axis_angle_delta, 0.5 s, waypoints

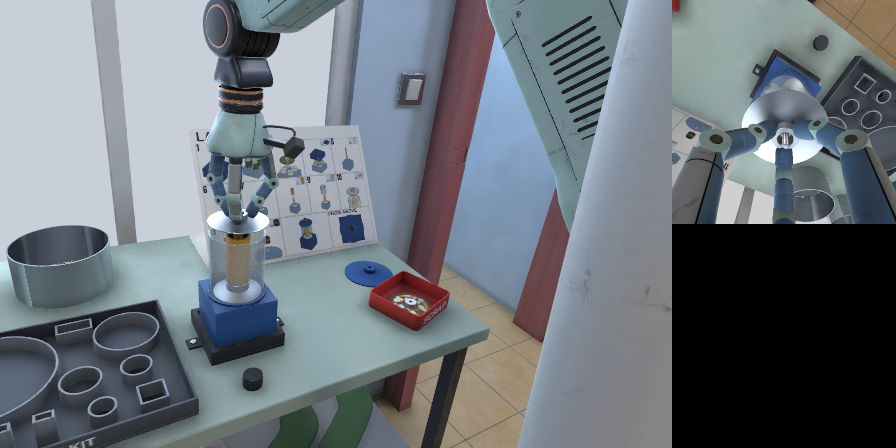R 500 172 229, 0 0 -100, -7 100 0, 19, tips 0 -17 146, 16 9 146, -15 9 147. Camera -107 358 503, 79 -46 -41, -46 -88 10

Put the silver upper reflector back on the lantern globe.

position: 0.0 0.0 -0.8; gripper: 0.4; thumb: 0.0 1.0 -0.5; index: -1.3 -0.6 -0.6; middle: 1.4 -0.8 -0.8
